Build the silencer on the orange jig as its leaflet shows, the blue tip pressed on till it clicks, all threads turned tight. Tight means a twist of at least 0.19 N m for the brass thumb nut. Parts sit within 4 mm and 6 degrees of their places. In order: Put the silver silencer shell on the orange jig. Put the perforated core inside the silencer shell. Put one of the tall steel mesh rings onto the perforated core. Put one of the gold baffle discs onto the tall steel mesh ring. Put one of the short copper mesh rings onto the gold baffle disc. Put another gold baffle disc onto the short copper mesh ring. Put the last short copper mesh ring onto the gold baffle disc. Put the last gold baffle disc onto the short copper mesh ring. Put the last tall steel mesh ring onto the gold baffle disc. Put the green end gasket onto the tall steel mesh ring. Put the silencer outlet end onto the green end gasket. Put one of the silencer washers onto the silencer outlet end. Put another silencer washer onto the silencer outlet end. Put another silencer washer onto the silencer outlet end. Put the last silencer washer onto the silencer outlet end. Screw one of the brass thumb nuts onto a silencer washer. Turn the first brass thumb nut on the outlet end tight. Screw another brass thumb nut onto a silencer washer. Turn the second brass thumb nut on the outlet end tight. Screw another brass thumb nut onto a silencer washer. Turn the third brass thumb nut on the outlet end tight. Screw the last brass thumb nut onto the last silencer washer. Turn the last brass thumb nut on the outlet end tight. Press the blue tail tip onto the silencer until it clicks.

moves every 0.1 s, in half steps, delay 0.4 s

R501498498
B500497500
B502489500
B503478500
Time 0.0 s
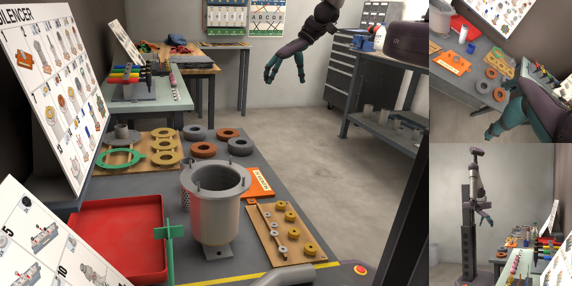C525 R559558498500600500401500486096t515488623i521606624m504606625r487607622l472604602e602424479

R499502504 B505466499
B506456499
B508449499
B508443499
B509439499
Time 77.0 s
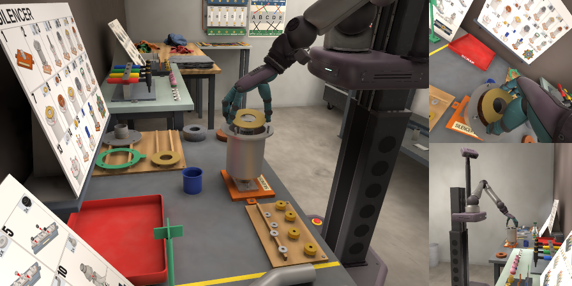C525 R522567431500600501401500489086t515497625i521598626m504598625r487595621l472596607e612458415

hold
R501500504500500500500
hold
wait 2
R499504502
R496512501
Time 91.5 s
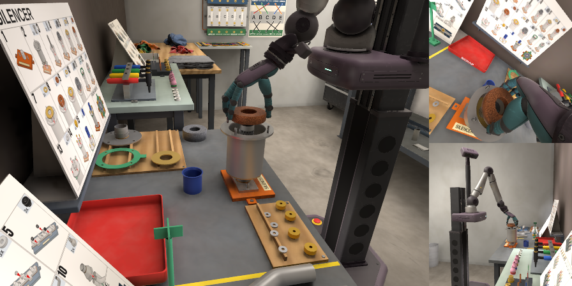C525 R522564430500600500401500490086t514497625i521597626m504598625r487594622l473595607e577430451

hold
Rt499521501i499493501r501497500
R501498504
R500498506
hold
hold
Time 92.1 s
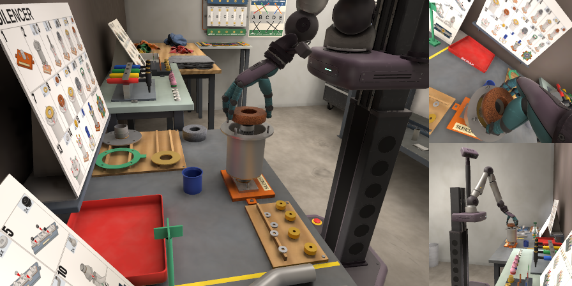C525 R522564430500600500401500490086t516497625i521597626m504598625r487594621l473595607e577430451

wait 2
R501506502
R498514501t497521501i499493502
R498522501
R499526502
R501528502
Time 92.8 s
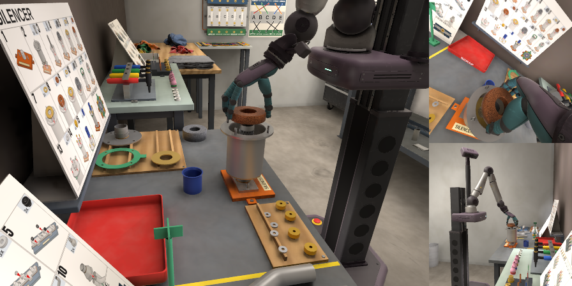C525 R522564431500600500401500490086t516497625i521597626m504598625r487594621l473595607e577430451

R501526502
R502518501
hold
hold
hold
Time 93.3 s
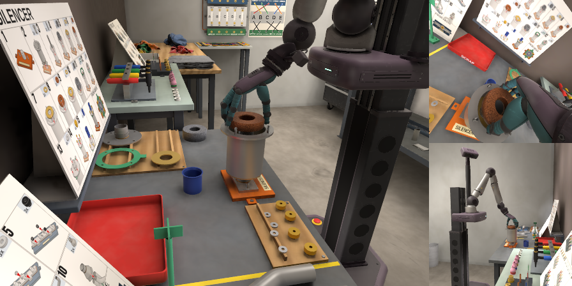C525 R521569431500600500401500490086t514497624i521598627m504598625r487594621l473595607e572433449

hold
Rt500510501i499496501m500495500r500498500
Rt499500500i499500500m500500501r499500500
Rt500498500i500502499m500502500r500502500l500502499
Rt500497500m500505500r500505500l500504498
Rt500494499i500503499m500509500r501513500l500508496
R502500501i500507498m500507500
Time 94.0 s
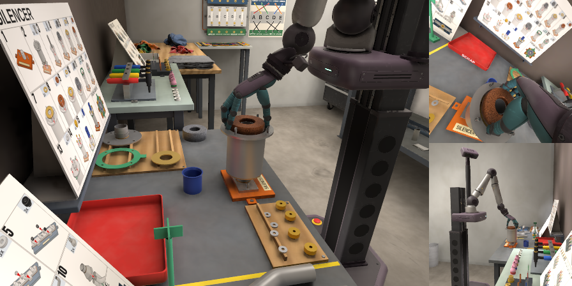C525 R521571431500600500401500490087t515496624i521598627m504598625r487594621l473595607e569434448

Ri500508498l499507496
Rt501499500r500501500
Ri500503499
hold
hold
